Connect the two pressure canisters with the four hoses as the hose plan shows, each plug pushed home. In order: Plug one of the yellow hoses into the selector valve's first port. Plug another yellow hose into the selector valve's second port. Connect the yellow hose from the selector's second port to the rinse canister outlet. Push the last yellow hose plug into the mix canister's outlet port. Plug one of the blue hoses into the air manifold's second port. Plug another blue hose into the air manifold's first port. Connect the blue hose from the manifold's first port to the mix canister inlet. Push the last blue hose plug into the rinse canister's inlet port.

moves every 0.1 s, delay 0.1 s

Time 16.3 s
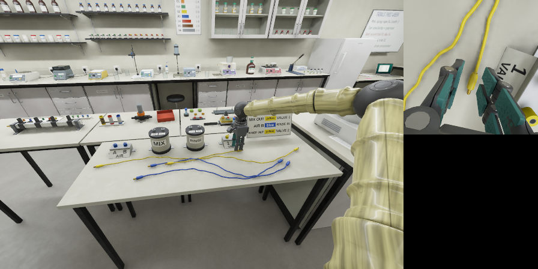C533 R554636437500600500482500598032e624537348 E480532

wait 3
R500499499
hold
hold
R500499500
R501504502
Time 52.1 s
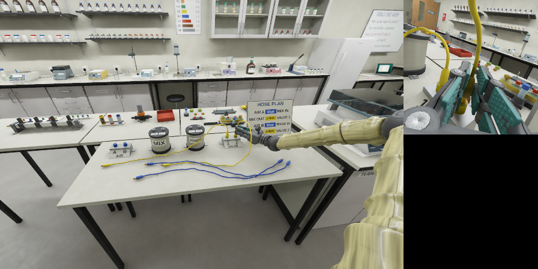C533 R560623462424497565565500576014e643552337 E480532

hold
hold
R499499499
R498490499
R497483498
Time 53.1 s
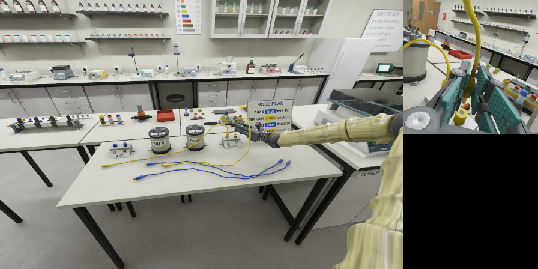C533 R559617461424498565565500576014e645549334 E480532

hold
hold
hold
R498503501
R499507502
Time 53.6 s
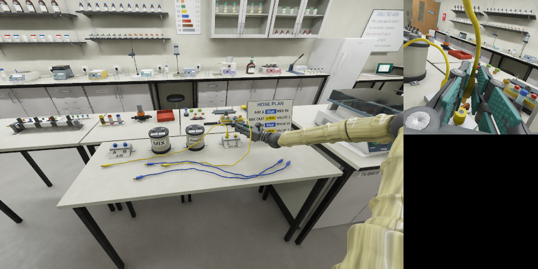C533 R559618461424498565565500576014e644549334 E480532

R499509502
R500508500
R499505499
R499504499
R499504499
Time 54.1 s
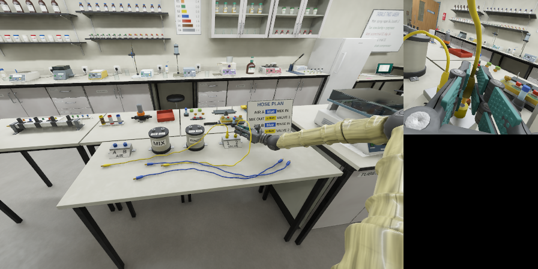C533 R559622462424498565565500576014e643551336 E480532

R498504500
R499504500
R500504499
hold
R500502499
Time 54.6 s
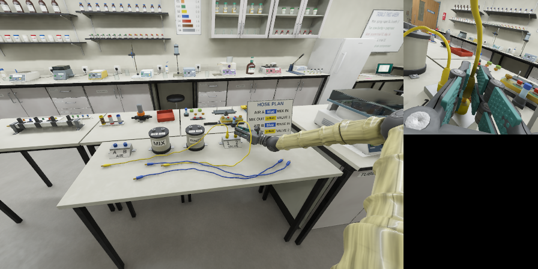C533 R559624462424498565565500576014e643552337 E480532

R499501500
R500501499
R500501499
R500506499
R500513499
R500520499
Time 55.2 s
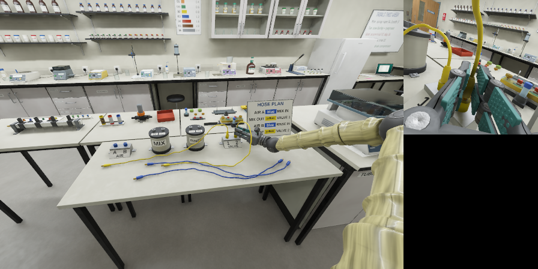C533 R559626462424497565565500576014e642553338 E480532

R500526499
R500525499
R500522499
R500512499
R500501499
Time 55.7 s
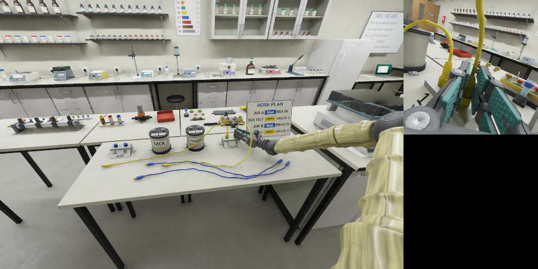C533 R559628463424495565565499576014e641556341 E480532

R500496499e501490496
R499494499
R500494499
hold
R501494498
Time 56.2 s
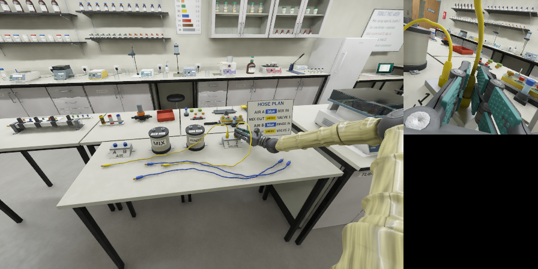C533 R559627461424499565565500576014e642553338 E480532

hold
R501494498501500500518
R501495498
R501497498
hold
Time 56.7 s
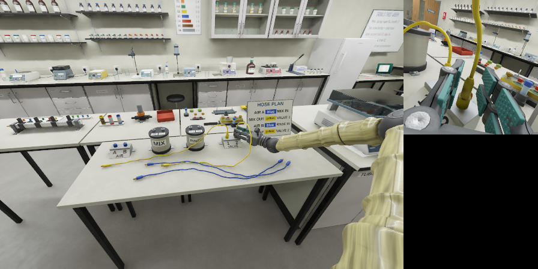C533 R559626462424498565565500576032e642553338 E480532

R499501499
R507497491
R517493483500498500500
R526491476498491498500
R530492472496482495500e500472489
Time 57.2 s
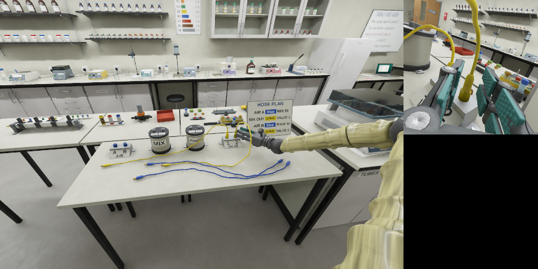C533 R564625457422499563563500578032e646553334 E480532

R531492469496477492500e488463498
R529490467496475491500e481463504
R526485464496474491500
R521480463497474490500
R510474463498474490500
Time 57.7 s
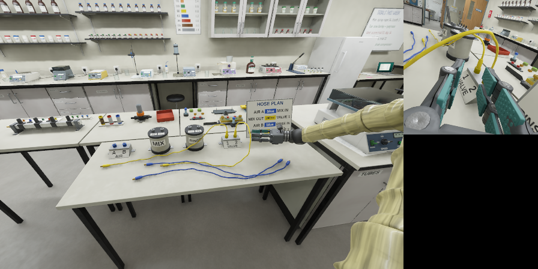C533 R580620438404516525525500597032e640536330 E480532

R499469464499474490500
R488466467500473490500
R480465470501473490500
R475466473502473490500
R471468476503473490500
